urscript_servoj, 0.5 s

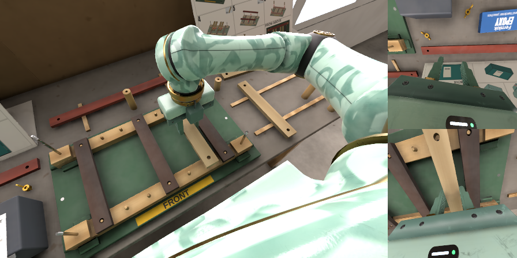R joints 73 40 -70 129 122 -131 -49, 378 -145 888, 0 0 -100, 0 -100 0, 33. L joints 89 61 -71 99 130 -125 65, 503 359 958, -1 1 -100, 26 97 0, 42. Torso joints 267. Base. Head -30 59. Camera 155 -34 1286, 45 -26 -86, -50 -87 0
servoj([1.2700, 0.7006, -1.2194, 2.2552, 2.1281, -2.2835, -0.8536]) # right
rq_move(178) # right
servoj([1.5581, 1.0719, -1.2422, 1.7273, 2.2609, -2.1753, 1.1310]) # left
rq_move(157) # left
set_torso([0.267])
set_base([0.000, 0.000, 0.0000])
set_head([-0.5240, 1.0283])

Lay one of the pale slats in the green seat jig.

servoj([1.2366, 0.6988, -1.2101, 2.2547, 2.1017, -2.2875, -0.8599]) # right
rq_move(255) # right
servoj([1.5555, 1.0711, -1.2419, 1.7264, 2.2583, -2.1731, 1.1295]) # left
set_base([0.000, 0.000, -0.0001])
